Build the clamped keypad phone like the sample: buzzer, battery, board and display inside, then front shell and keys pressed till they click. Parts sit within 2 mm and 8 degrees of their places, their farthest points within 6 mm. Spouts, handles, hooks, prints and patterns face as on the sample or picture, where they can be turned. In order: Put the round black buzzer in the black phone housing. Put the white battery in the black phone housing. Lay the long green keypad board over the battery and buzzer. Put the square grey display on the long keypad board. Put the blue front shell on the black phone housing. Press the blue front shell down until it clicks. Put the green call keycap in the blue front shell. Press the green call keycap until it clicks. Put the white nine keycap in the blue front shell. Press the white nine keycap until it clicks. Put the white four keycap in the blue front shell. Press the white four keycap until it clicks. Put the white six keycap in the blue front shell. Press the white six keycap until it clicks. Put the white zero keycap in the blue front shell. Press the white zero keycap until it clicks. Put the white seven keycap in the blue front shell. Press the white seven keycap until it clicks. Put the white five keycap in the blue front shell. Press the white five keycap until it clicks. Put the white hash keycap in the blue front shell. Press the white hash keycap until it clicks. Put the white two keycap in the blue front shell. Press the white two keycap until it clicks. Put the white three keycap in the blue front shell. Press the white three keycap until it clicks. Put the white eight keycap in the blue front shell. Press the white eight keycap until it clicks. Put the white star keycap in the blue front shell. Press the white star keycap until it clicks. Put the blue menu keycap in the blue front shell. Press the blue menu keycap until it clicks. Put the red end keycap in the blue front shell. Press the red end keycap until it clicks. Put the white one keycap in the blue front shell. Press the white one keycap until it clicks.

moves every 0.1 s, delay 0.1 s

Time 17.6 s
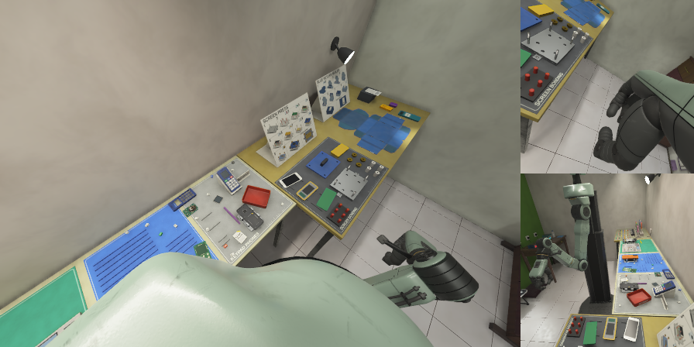C552 R604655294497600504577500563010t522535628i524577631m508552590r487548580e532662250 E540552

R462510537502495502500
R462510537502495502500
R462510536502495502500
R462510536503495502500
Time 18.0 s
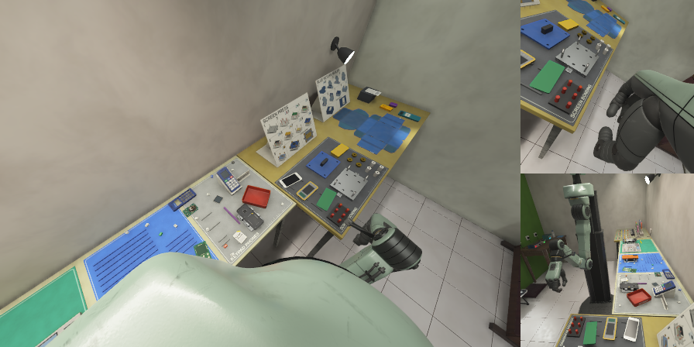C552 R587660310494600506573500569010t522535628i524577631m508552590r487548580e521664250 E540552

R462510537503495502500
R462510537502495502500
R462510537502495502500
R462510537502495503500
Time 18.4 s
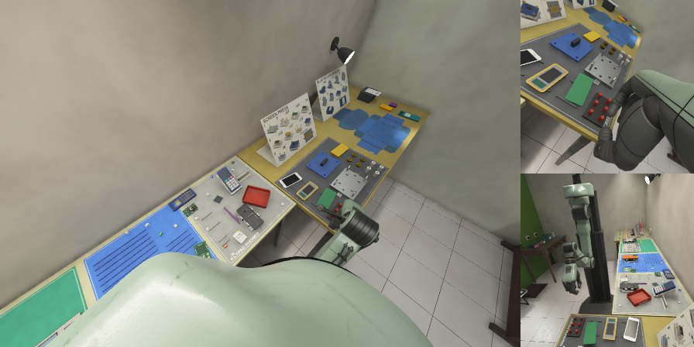C552 R567665328491599508567500575010t522535628i524577631m508552590r487548580e515665250 E540552

R462510537502495503500
R462509537503495502500
R462510537503495502500
R462510537502495502500
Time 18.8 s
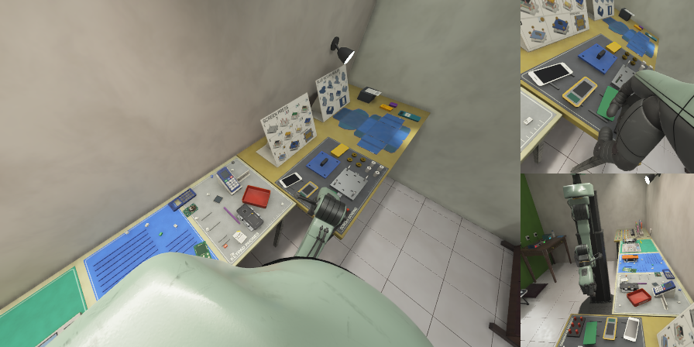C552 R552668343488599509562500579010t522535628i524577631m508552590r487548580e512665251 E540552

R462510538502495502500
R463510538502495503500
R463510537502495503500
R463509537503495502500
